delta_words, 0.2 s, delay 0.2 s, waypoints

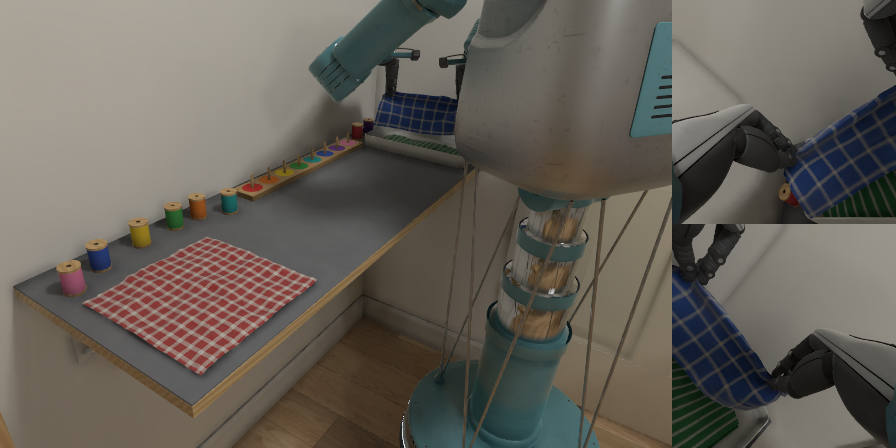R 342 303 1306, 11 96 24, 5 -25 97, 0, tips 15 38 125, 21 51 126, 4 51 127. L 158 302 1351, 11 96 25, -17 26 -95, 0, tips 14 -39 125, 22 -50 126, 6 -50 125. Base. Camera 461, 1 47 88, 100 -3 0

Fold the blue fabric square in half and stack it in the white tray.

R right 0 ccw 1t504539479i497476487m501484491 L left 1 tipaway 0t507460478i496526487m499512493 B500500500
